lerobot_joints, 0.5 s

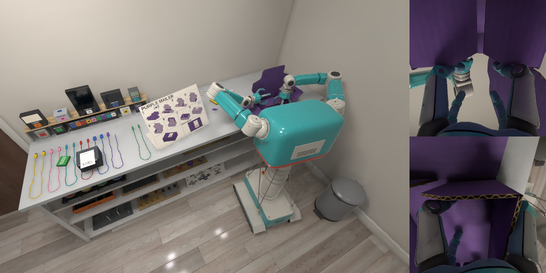R joints 87 60 -75 116 -87 84 111, 419 -195 15, 0 1 -100, -79 61 1, 91, tips 0 -52 123, 53 0 124, 0 53 123, -52 0 123. L joints 102 48 -110 114 100 28 -52, 449 -48 108, 20 -97 -11, 67 22 -71, 73, tips 0 43 123, 39 0 123, 0 -44 123, -44 0 123. Torso joints 298. Base. Camera -615 736 973, 66 -19 -73, -28 -96 0
{"right_j1.pos": 86.5, "right_j2.pos": 60.5, "right_j3.pos": -75.2, "right_j4.pos": 116.0, "right_j5.pos": -86.8, "right_j6.pos": 83.8, "right_j7.pos": 111.4, "right_grip.pos": 72, "right_thumb_x.pos": 0.0, "right_thumb_y.pos": -52.0, "right_thumb_z.pos": 123.1, "right_index_x.pos": 52.6, "right_index_y.pos": 0.0, "right_index_z.pos": 123.6, "right_middle_x.pos": 0.0, "right_middle_y.pos": 52.6, "right_middle_z.pos": 123.1, "right_ring_x.pos": -52.2, "right_ring_y.pos": 0.0, "right_ring_z.pos": 122.9, "left_j1.pos": 101.7, "left_j2.pos": 48.1, "left_j3.pos": -109.7, "left_j4.pos": 113.6, "left_j5.pos": 100.3, "left_j6.pos": 28.2, "left_j7.pos": -52.2, "left_grip.pos": 58, "left_thumb_x.pos": 0.0, "left_thumb_y.pos": 43.0, "left_thumb_z.pos": 123.0, "left_index_x.pos": 38.6, "left_index_y.pos": 0.0, "left_index_z.pos": 123.1, "left_middle_x.pos": 0.0, "left_middle_y.pos": -43.7, "left_middle_z.pos": 122.8, "left_ring_x.pos": -43.5, "left_ring_y.pos": 0.0, "left_ring_z.pos": 122.9, "t1.pos": 298.3, "forward.pos": 0.0, "left.pos": 0.0, "turn_left.pos": 0.0}

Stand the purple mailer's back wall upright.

{"right_j1.pos": 89.5, "right_j2.pos": 60.5, "right_j3.pos": -73.4, "right_j4.pos": 113.7, "right_j5.pos": -81.4, "right_j6.pos": 88.1, "right_j7.pos": 110.1, "right_grip.pos": 79, "right_thumb_x.pos": 0.0, "right_thumb_y.pos": -56.0, "right_thumb_z.pos": 123.2, "right_index_x.pos": 55.8, "right_index_y.pos": 0.0, "right_index_z.pos": 122.6, "right_middle_x.pos": 0.0, "right_middle_y.pos": 56.0, "right_middle_z.pos": 123.1, "right_ring_x.pos": -58.2, "right_ring_y.pos": 0.0, "right_ring_z.pos": 122.9, "left_j1.pos": 100.5, "left_j2.pos": 47.5, "left_j3.pos": -109.9, "left_j4.pos": 113.2, "left_j5.pos": 100.1, "left_j6.pos": 28.7, "left_j7.pos": -52.5, "left_grip.pos": 61, "left_thumb_x.pos": 0.0, "left_thumb_y.pos": 47.0, "left_thumb_z.pos": 123.0, "left_index_x.pos": 53.7, "left_index_y.pos": 0.0, "left_index_z.pos": 122.3, "left_middle_x.pos": 0.0, "left_middle_y.pos": -44.0, "left_middle_z.pos": 122.9, "left_ring_x.pos": -44.2, "left_ring_y.pos": 0.0, "left_ring_z.pos": 123.3, "t1.pos": 297.6, "forward.pos": 0.0, "left.pos": 0.0, "turn_left.pos": 0.0}
